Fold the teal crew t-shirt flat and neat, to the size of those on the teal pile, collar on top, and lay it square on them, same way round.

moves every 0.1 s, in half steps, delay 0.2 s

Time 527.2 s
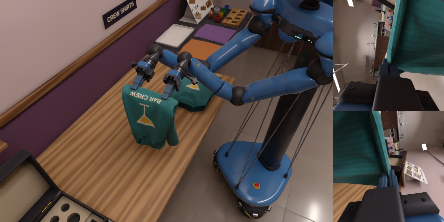C545 R461689468458532415486405471008e550714538 L496689450458531415514595528008e586712481

R484506470 L484506470
R484506468500502500500 L482506466500500500500
R482508466502502500500 L482508464
R480510462 L482510462502502500500
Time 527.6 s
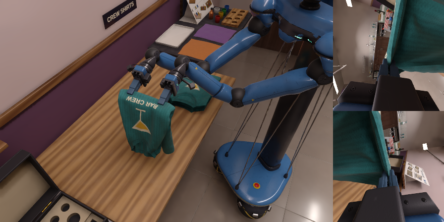C545 R457690461458532415485405471008e548710534 L492690444457532416515595529008e584711477

R480514460502502500500 L482512460
R480516460 L480516458502502500500
R480520460502502500500 L480520458
R480526464502502498500 L480524460502502498500
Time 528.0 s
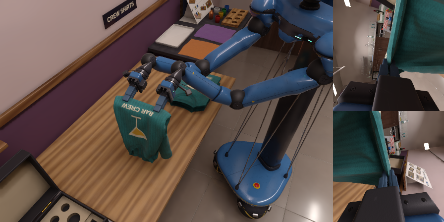C545 R453693453457534416485406470008e546704530 L487693435457534416515594530008e583710472

R484528470502502498500 L484528466
R490532480504502498500 L490532476502500498500
R494538490504502498500 L494538486504502498500
R498542496504502498500 L498544492506502498500
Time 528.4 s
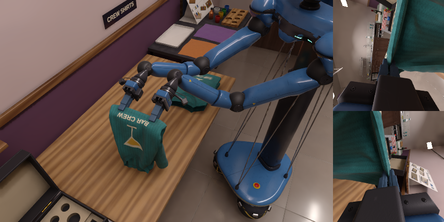C545 R448699444457536417483407468008e545696525 L483698426456535417517594531008e582709467

R500548500506502498500 L500550496506500496500
R502548504508502498500 L502548502506500496500
R504544510508500496500 L504544508506502496500
R510540518506500496500 L510542516508500496500
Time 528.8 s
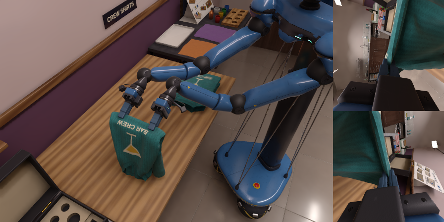C545 R447709443456540419481408465008e545695524 L482708424457540419519592535008e582711466

R514538528506500496500 L514540526508500496500
R518538536508500496500 L518536534508500496500
R520536540508500496500 L522538538508500496500
R522538542508502496500 L522538540506500496500
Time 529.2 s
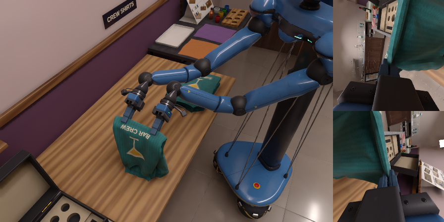C545 R449719446458546422478411460008e546701526 L483718427457546422522589540008e585714466

R522538542508500496500 L522538542506500496500
R522540540508500496500 L524540540508500496500
R520540538508500496500 L522540540508500496500
R518540538506500496500 L520540536508498496500
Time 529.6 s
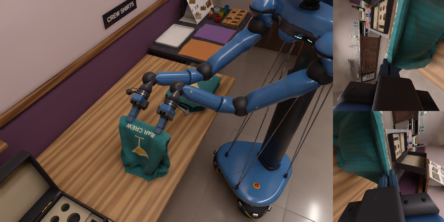C545 R454727455459552425476414454008e551711530 L488727436459551425525586545008e588719470

R518538536506500496500 L520538534506498496500
R520540534506500496500 L520540536506500496500
R520540534506500496500 L520540536506500496500
R518540536506500496500 L520540534506500496500
